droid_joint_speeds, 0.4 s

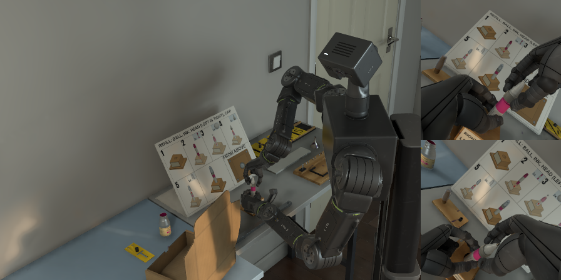R joints 82 72 -126 141 16 -81 121, 355 -283 111, 2 2 -100, 85 -52 1, 22, tips 13 22 104, 20 56 105, 6 57 105, -9 34 55, -18 32 50. L joints 13 -4 -65 73 -45 -5 137, 361 -277 68, -11 -97 -23, -99 12 0, 12, tips 13 -25 105, 19 -49 106, 6 -49 105, -8 -36 47, -19 -36 42. Torso joints 855. Base. Camera 313 1411 1245, 10 -87 -49, -100 -8 -6

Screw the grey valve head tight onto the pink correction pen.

[0.01, 0.00, -0.01, -0.01, 0.00, 0.01, 0.00, 0.88, 0.001, 0.013, 0.000, 0.000, -0.009, -0.001, 0.000, -0.016, 0.000, 0.000, 0.000, 0.000, 0.000, 0.000, 0.000, 0.00, 0.00, 0.00, 0.00, 0.00, 0.00, 0.00, 1.00, 0.000, 0.000, 0.000, 0.000, 0.000, 0.000, 0.000, 0.000, 0.000, 0.000, 0.000, 0.000, 0.000, 0.000, 0.000, 0.000, 0.000, 0.000, 0.000]
